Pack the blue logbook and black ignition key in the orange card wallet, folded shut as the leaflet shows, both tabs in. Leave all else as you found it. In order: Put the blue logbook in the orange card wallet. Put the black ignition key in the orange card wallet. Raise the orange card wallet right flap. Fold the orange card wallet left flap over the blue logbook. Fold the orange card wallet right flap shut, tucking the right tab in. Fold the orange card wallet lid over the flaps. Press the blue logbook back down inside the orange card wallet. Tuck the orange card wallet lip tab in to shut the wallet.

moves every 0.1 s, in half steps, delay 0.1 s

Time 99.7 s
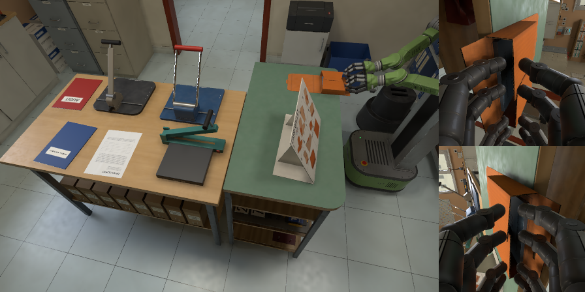C553 R682758576409539511539592498013t518486646i518515646m482515647r482485646e799699602 L677758550412539526463408512013t518515647i518486647m482485647r482515646e777709478

hold
hold
hold
hold
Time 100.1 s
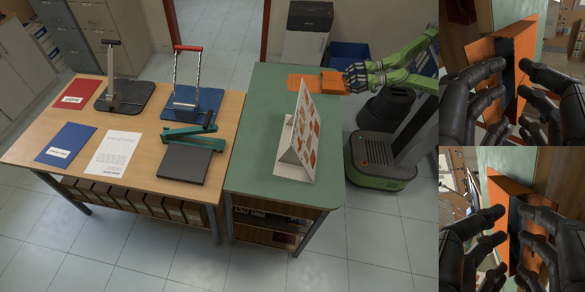C553 R682758576409539511539592498013t518486646i518515646m482515647r482485646e800700603 L677758550412538526463408512013t518515647i518486647m482485647r482515646e777709476

R501498498495502502500t500504500i500496500m500495500r500505500 L503496499503498499500t500506500i500494500m500495500r500506500
R502498496487506504500 L502494501507496499500t500511500i500488500m500489500r500511500
R502498496477510506500t500504500m500495500r500505500 L500490500513492496500t500516500i500484500m500484500r500516500
R502498496471512508500t500504500i500496500m500495500r500505500 L500484500519490494500t500517500i500482500m500482500r500518500
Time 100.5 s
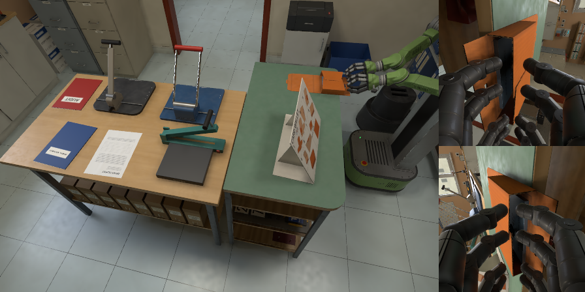C553 R682758576408538511537592491007t518489646i518512646m482511647r482489647e800701603 L677758550411538526463408508028t518523647i518478647m482479647r482522646e777709476

R502498496467514508500t500504500i500496500m500495500r500505500 L500478500527486491500t500518500i500481500m500481500r500519500
R504498496466516510500t500504500m500495500r500505500 L499472502536482491500t500517500i500482500m500482500r500518500
R504498496466516510500t500504500i500496500m500496500 L494466499542478488500
R503498495466514510500i500496500 L488462496547478488500
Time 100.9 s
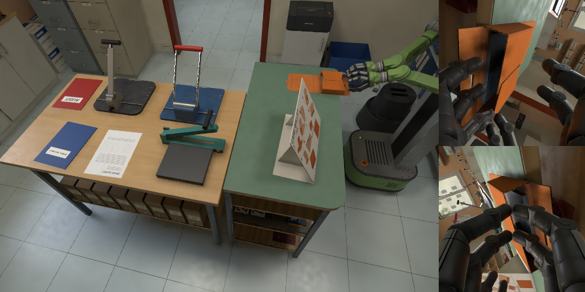C553 R683757575407534512528589463000t518494647i518508646m482507648r482493647e801705605 L677752550411539524456413478075t518546647i518455647m482455647r482545647e777709476

R503498495466514510500t500503499i500495498m500493497r500507497 L478464495551476488500
R503496495466514510500t500506497i500491496m500488495r500512495 L468472493552476486500
R504498496466516510500t500504498i500495498m500492497r500508497 L460474491553478484500
R503498495466516510500 L458478490554480487500
